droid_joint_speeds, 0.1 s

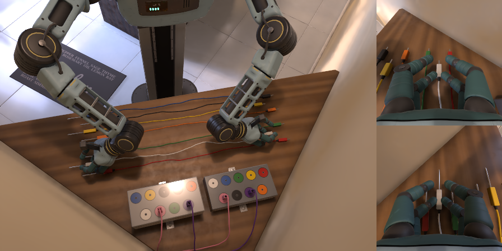R joints 97 32 -129 86 -107 93 60, 503 -342 35, -2 -70 -71, -100 5 -2, 18, tips 19 -17 131, 19 17 131, -19 11 129, -19 -12 130. L joints 90 10 -132 70 -106 104 62, 515 274 38, 1 87 -49, 100 0 2, 21, tips 19 19 131, 19 -19 131, -19 -11 130, -19 11 129. Torso joints 740. Base. Camera 819 -126 906, -40 13 -91, 22 98 5

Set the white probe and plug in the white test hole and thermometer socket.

[0.29, 0.32, 0.25, 0.27, 0.21, 0.06, 0.24, 0.84, 0.000, 0.000, 0.000, 0.000, 0.000, 0.000, 0.000, 0.000, 0.000, 0.000, 0.000, 0.000, 0.36, 0.31, 0.30, 0.40, 0.18, 0.03, 0.41, 0.81, 0.000, 0.000, 0.000, 0.000, 0.000, 0.000, 0.000, 0.000, 0.000, 0.000, 0.000, 0.000, 0.000, 0.000, 0.000, 0.00]
